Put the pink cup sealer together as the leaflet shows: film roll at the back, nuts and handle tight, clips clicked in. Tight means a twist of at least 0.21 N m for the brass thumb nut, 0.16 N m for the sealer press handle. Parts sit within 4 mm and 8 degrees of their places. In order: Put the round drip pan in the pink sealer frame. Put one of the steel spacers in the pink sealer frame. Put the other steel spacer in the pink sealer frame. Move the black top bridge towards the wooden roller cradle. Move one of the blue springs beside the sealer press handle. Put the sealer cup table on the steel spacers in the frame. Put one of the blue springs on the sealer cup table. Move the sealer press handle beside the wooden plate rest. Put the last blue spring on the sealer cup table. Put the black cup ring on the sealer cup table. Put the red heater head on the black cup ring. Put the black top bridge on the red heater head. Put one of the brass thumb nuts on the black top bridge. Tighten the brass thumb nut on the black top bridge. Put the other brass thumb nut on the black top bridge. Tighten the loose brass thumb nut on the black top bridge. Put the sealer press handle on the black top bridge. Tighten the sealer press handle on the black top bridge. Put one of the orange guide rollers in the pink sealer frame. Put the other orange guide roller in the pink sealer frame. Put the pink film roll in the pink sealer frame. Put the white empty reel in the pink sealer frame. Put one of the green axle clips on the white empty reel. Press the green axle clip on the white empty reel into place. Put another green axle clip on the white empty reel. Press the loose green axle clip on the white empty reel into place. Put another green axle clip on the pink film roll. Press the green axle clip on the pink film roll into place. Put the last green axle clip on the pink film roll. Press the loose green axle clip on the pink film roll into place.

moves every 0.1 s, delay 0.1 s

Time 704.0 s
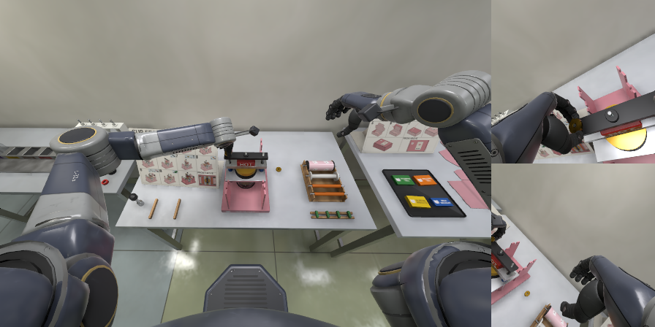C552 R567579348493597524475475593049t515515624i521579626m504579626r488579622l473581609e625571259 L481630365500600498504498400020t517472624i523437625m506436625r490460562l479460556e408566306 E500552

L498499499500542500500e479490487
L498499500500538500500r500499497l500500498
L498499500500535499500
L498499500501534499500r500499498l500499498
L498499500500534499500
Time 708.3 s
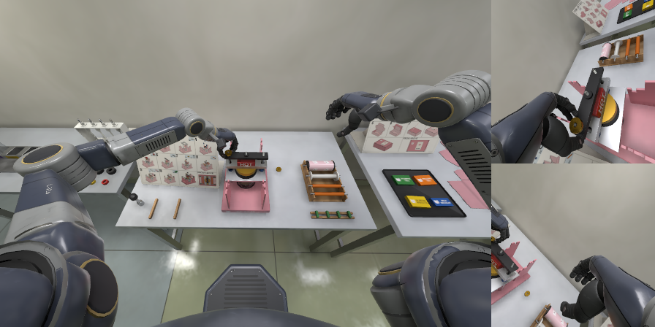C552 R567579348493597524475475593049t515515624i521579626m504579626r488579622l473581609e625571259 L481629365500600499441499419034t515478624i524429626m506429626r490460566l478461559e401570301 E500552

L500500499500459500500
L500500499500456500500
L500500499500453500500e532504519
L499500499500451500500
L499499499500449500500e545504520
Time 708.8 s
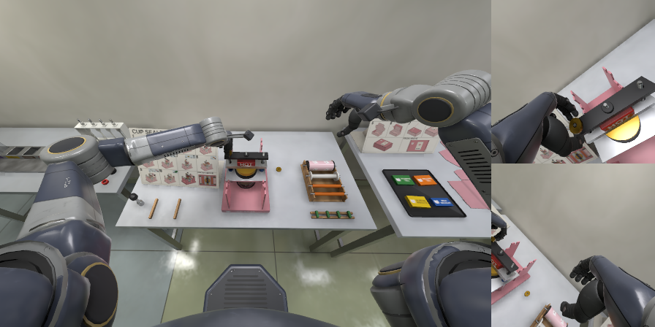C552 R567579348493597524475475593049t515515624i521579626m504579626r488579622l473581609e625571259 L482629365501600499518499402034t515478624i524429626m506429626r490460566l478461559e415572309 E500552

L499500498499451500500
L499500498499461501500
L499500498499472501500
L499500498499485501500
hold
